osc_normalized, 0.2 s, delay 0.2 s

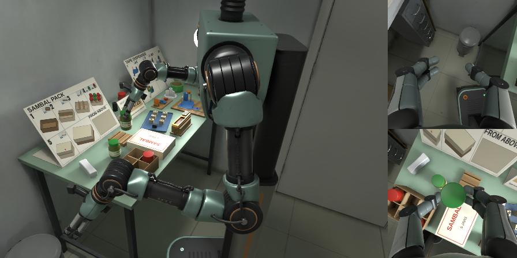R 434 -334 214, 46 2 -89, 5 -100 1, 39, tips 0 -28 145, 12 28 146, -12 28 146. L 461 262 186, 57 -8 -82, -14 -99 0, 50, tips 0 34 145, 12 -33 147, -12 -33 147. Base. Camera 178 784 847, -5 -84 -54, -100 2 6

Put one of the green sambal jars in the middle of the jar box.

[-0.032, 0.196, -0.018, -0.002, -0.003, 0.216, 0.61, 0.000, 0.000, 0.000, 0.000, 0.000, 0.000, 0.000, 0.000, 0.000, 0.001, 0.002, -0.001, 0.000, 0.000, 0.000, 0.21, 0.000, 0.000, 0.000, 0.000, 0.000, 0.000, 0.000, 0.000, 0.000, 0.000, 0.000, 0.000]
